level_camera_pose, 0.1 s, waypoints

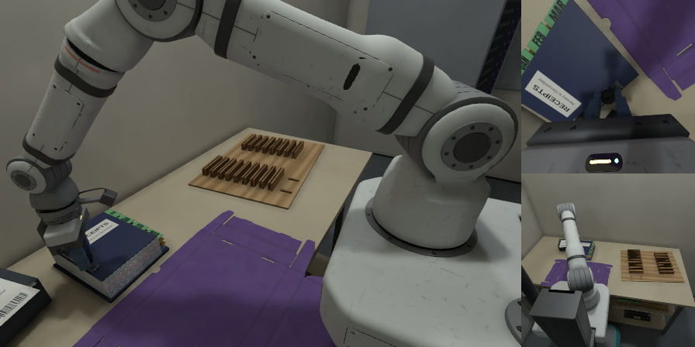R -389 448 416, -1 100 0, 36 1 -93, 24. Base. Camera 535, -1 51 86, 100 3 0
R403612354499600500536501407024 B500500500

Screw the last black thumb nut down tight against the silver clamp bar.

R403612354499600500525501403015 B501500500
